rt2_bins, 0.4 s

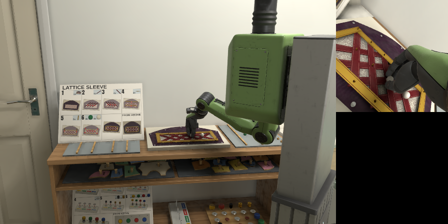R 492 -322 40, 3 -3 -100, 84 -54 4, 10, tips 15 34 125, 24 58 125, 7 59 125, -10 40 66. Base. Camera -272 849 548, 59 -76 -27, -79 -61 0

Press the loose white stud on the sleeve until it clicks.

0 128 128 130 128 128 128 255 128 128 128 128 128 128 128 127 128 128 128 125 128 128 128
